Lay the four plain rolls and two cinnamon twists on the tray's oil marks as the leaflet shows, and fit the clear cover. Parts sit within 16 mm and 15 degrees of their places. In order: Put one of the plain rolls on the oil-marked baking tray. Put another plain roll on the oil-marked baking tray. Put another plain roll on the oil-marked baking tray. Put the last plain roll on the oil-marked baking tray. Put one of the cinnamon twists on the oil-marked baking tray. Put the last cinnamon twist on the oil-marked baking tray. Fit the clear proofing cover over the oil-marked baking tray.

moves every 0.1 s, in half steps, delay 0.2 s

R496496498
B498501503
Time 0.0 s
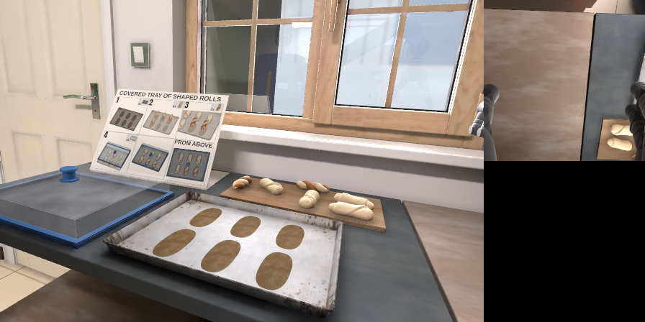C514 R596506331500600499408500540152t500408677i515590678m485590678e536393241

B494505512
R496496500 B489510524
B484515536
B478519547
B472522557
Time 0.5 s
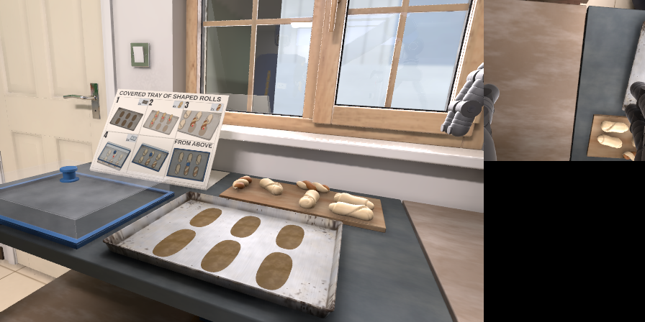C514 R587506343500600499406500533152t500408677i515590678m485590678e533393250

B469525565
B466528571
B464529575
B462530578
B462530579
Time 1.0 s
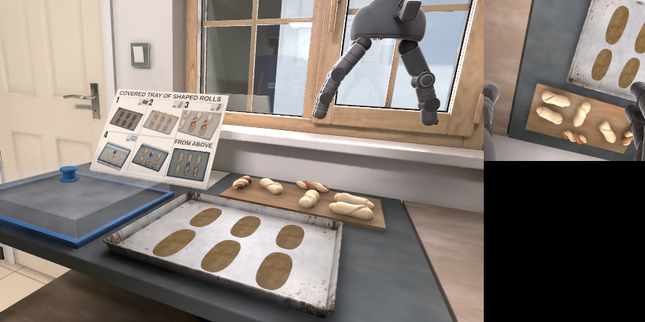C514 R541506389500600499400500507152t500408677i515590678m485590678e517393282

B463530577
B465529573
B468526566
B472523559
B477519550
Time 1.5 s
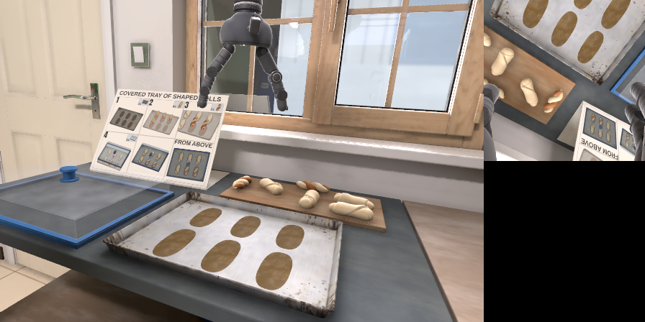C514 R490506418501600499402500482152t500408677i515590678m485590678e490393311

B481516539
B487511528
B493506515
hold
hold
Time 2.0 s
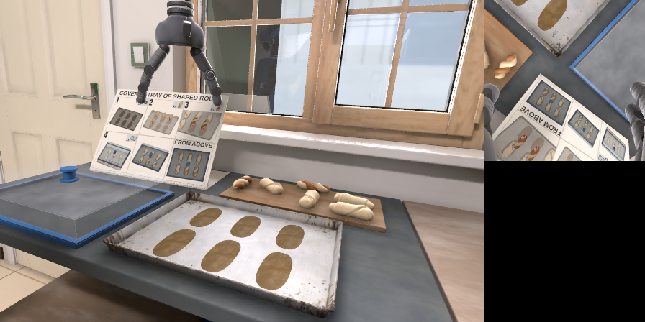C514 R461506429501600499405501469152t500408677i515590678m485590678e474393323

hold
hold
hold
R525500492504476496500t500508500i500492500m500492500
R555506491507450495500t500512500i500488500m500488500
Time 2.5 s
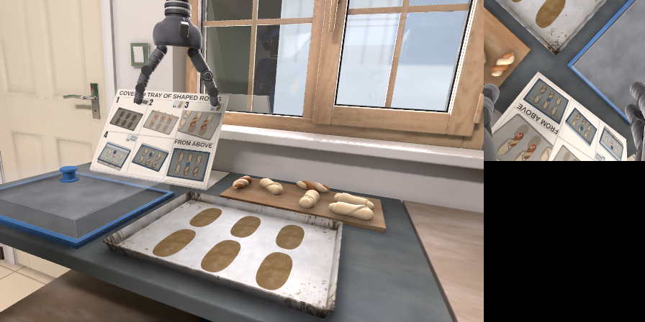C514 R461506429501600500405501467152t500408677i515590678m485590678e474393322

R567508488509432493500t500511500i500489500m500489500
R569508488511424489500t500509499i500490499m500490499
R567506488509422485500t500507500i500489500m500489500
R567506488510420483500t500506500i500489500m500489500
R565506490508420483500t500506500i500488500m500488500
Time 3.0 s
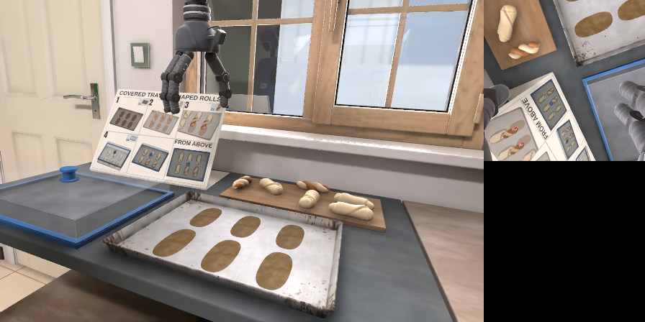C514 R480509427507599509446511417123t500425677i515571678m485571678e476390313

R569508488506420480500t500507500i500489500m500489500
R569508488506422478500t500507500i500489500m500489500e494482479
R567506488506424476500t500508500i500488500m500488500
R567506488504422474500t500508500i500488500m500488500
R568508486503422472500t500509500i500488500m500488500
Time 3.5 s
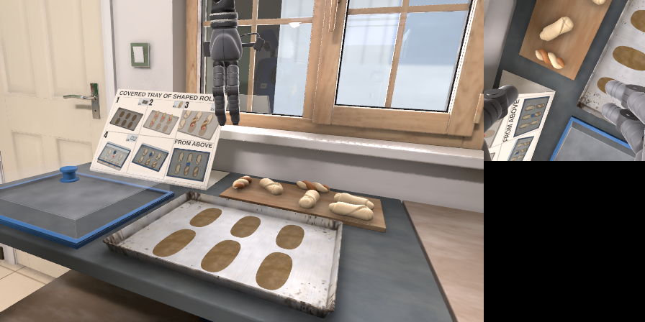C514 R499512424514597521519518404096t500435677i515554678m485554678e475384305

R567508488501424472500t500509500i500488500m500488500
R569508488499424470500t500510500i500495500m500495500
R567508488499426468500t500509500i500495500m500495500
R563508488499430468500t500511500i500497500m500497500
R557506489498444474500t500506500i500499500m500499500
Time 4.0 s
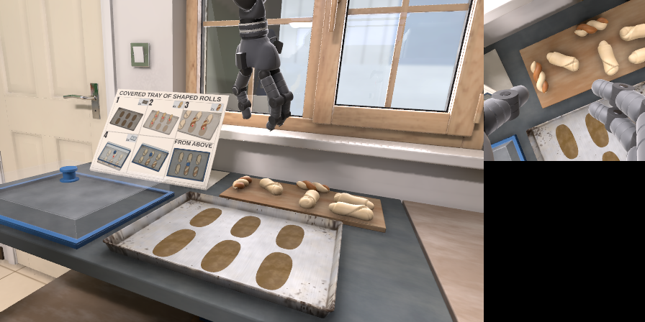C514 R516515422520593530576505435072t500448677i515542678m485542678e472379302

R547502492500462480500t500507499i500492499m500492499
R527500494501482490500t500503500i500499500m500499500
R509498495500494496500t500507499i500495499m500495499
Rt500503500i500502500m500502500
Ri500502500m500502500
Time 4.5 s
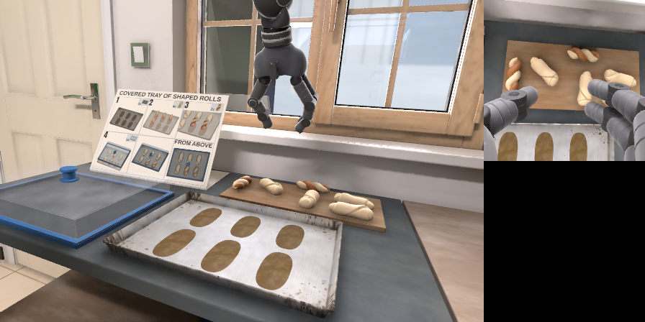C514 R526517421523591536592492462057t500458677i515537678m485537678e471378302

hold
hold
R496494498
R494492497
hold
hold
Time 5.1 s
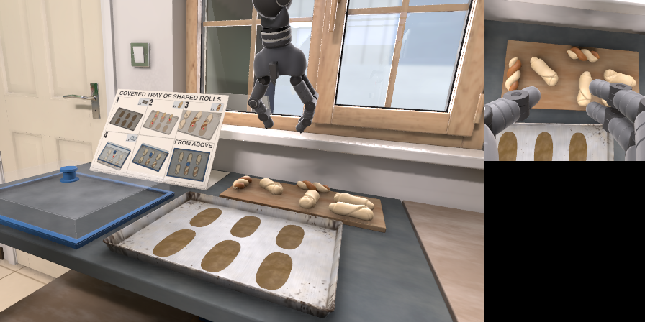C514 R526516421523591536592492461057t500459676i515539678m485539678e471378302

hold
R514518497
R530540497500498498500t500508499i500494499m500494499
R545562496500496498500t500503500i500497500m500497500
R553570495500496498500t500509498i500493499m500493499
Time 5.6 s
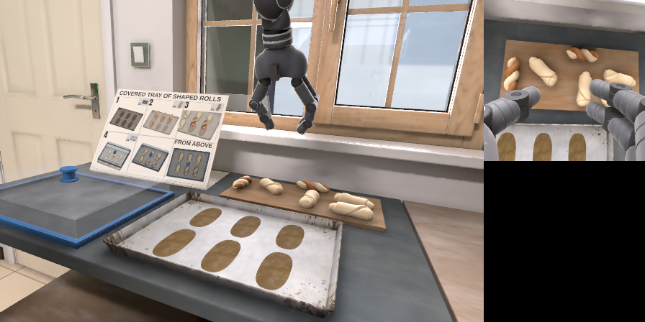C514 R529521421523591536592491462055t500461676i515538678m485538678e473381304

R553574495500496498500t500519495i500485497m500485497
R549572494500496498500t500499501i500500501m500500501
R541568494500496498500t500493502
R533558495i500508502m500508502
R524546496502498496500
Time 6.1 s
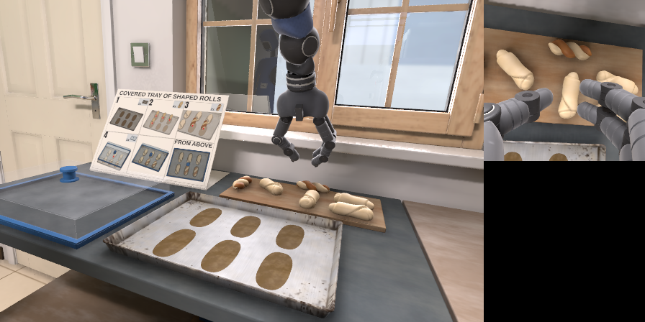C514 R542541420522591536594490466041t500468676i515532678m485532678e481395310

R516536495
R508518497
R500504498
hold
hold
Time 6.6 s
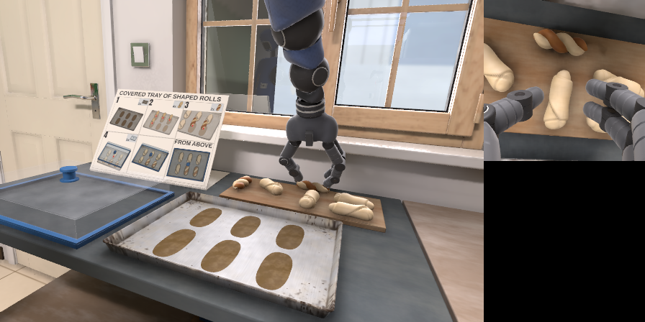C514 R547550420523590537594489467049t500464676i515535678m485535678e484401312

R498496498
R498502498498500502500
R498506498496500504500
R496508500496500504500
R496506500
R498506498496502502500
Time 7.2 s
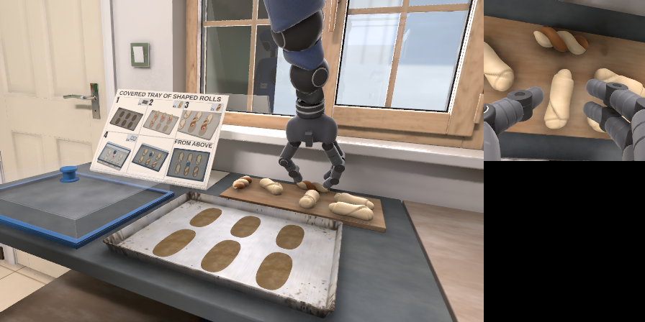C514 R546551420522591535594490467049t500464676i515535678m485535678e484402313

R498506496496502504500
R498508498496500504500
R496508500496500504500
R496508500496500504500
R498506498
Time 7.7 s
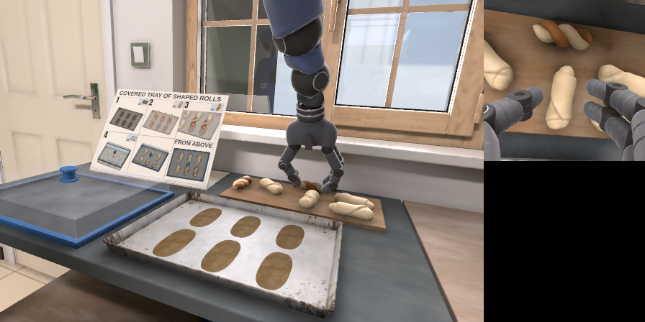C514 R546554420519593531594492467049t500463676i515535678m485535678e485405316

R498506498498500502500
R498506498498502502500
R498508498
R498508498498500502500
R498508498
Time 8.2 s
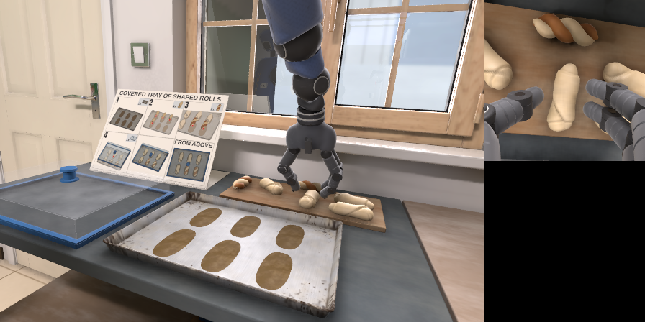C514 R546557420518594528594493466049t500463676i515535678m485535678e485407318

R498508498
R498506498500500502500
R498504498
R500502498
R498502498
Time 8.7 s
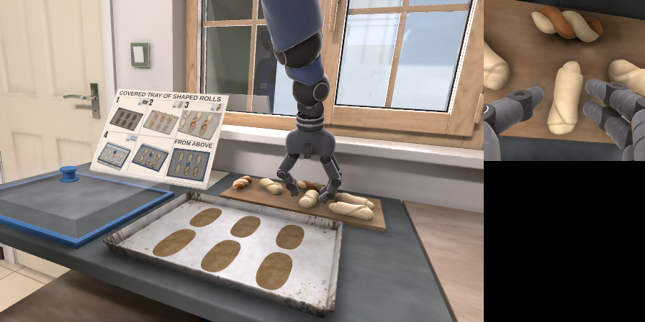C514 R545560420516595527594494466049t500463676i515535678m485535678e486409319

R498502498
R498502498
R498502498
R498504498
R498496498
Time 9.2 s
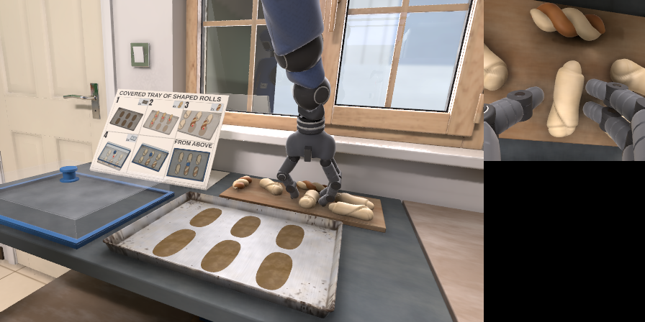C514 R546561421516595527594494466049t500463676i515535678m485535678e486410319

hold
hold
hold
hold
hold
R496494498t500503500i500496500m500497500
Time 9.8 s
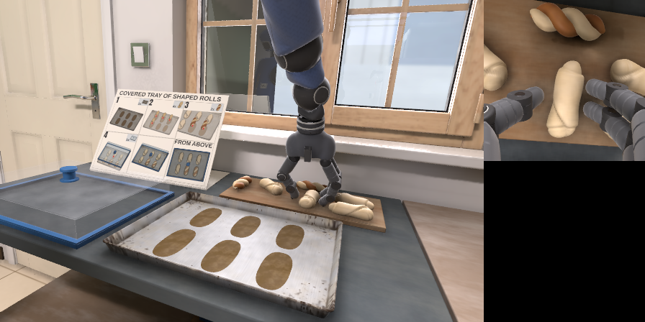C514 R546561421516595527594494466049t500463676i515535678m485535678e486410319

Rt500502500i500498500m500498500
Rt500505499i500495499m500496499
R498498498t500508498i500494498m500493498
Rt500504500i500495500m500495500
Rt500503501
Rt500502501i500497501m500497501
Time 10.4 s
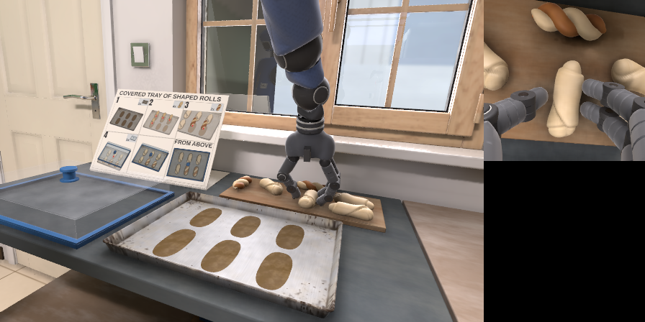C514 R545562421516595527594494466035t500471676i515528678m485529677e486410319

Rt500503501i500496501m500496501
Rt500504500i500495500m500496500
Rt500499500i500500499m500499500
Rt500503499i500498499m500498499
R498498498500500500500t500506498i500496499m500496499
Rt500509497i500494498m500494498
hold
